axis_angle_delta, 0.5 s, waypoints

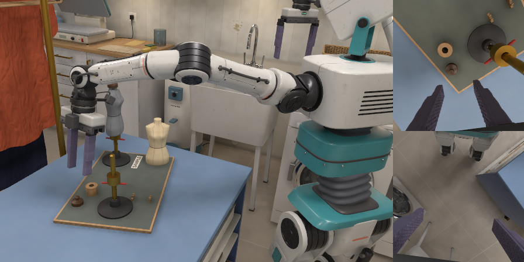R 373 15 397, 0 0 -100, 0 100 0, 128. L 159 815 141, -13 15 -98, -79 -61 1, 55. Base. Camera -725 795 662, 85 -32 -42, -32 -94 6

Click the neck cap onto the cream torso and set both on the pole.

right position: 0.0 0.0 0.0; rotation: -0.43 0.90 -0.07 0.1
left position: 0.9 1.2 -9.2; rotation: 0.69 0.15 0.71 2.4
base: 0.0 0.0 0.0
